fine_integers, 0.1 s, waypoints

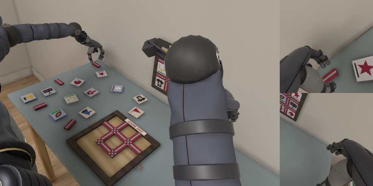R 437 -312 378, 0 0 -100, 100 0 0, 96, tips 15 -12 123, 21 106 124, 4 106 125, -13 107 122, -28 104 102. L 644 533 62, 0 -1 -100, -100 -6 0, 43, tips 15 -18 125, 24 -76 125, 7 -75 125, -10 -41 66, -21 -39 59. Camera 108 -479 721, 52 59 -62, 78 -62 7
43651,-31190,37761,22205,22210,2,9600,1500,-1206,12306,2110,10566,12424,397,10633,12532,-1252,10668,12163,-2813,10436,10222,64368,53273,6152,22806,-21501,23,4256,1494,-1797,12459,2374,-7565,12540,674,-7542,12538,-988,-4071,6563,-2146,-3875,5931

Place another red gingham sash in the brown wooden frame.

43632,-31217,37757,22215,22214,-4,9600,1492,-1200,12307,2112,10562,12425,393,10631,12533,-1256,10666,12164,-2816,10434,10224,65661,55710,4560,23695,-20638,-28,4222,1500,-1854,12462,2372,-7571,12538,672,-7548,12534,-990,-4072,6551,-2093,-3889,5894
